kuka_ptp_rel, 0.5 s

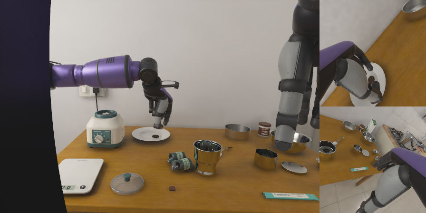R joints 103 40 -82 133 67 -97 90, 612 -159 315, 0 0 -100, 100 0 0, 168, tips 26 -19 216, 37 182 218, 7 183 219, -22 184 213, -49 181 180. L joints 67 52 -65 102 40 -84 71, 847 462 90, -2 0 -100, -90 -43 2, 26, tips 29 -45 196, 29 -119 198, 11 -76 130, -17 -71 116, -37 -68 104. Torso joints 411. Camera 138 -232 439, 68 69 -23, 72 -70 3

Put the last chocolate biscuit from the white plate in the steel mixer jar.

L: PTP_REL {A1 -3.09, A2 2.84, A3 -1.21, A4 -4.77, A5 -0.65, A6 9.43, A7 -2.91}
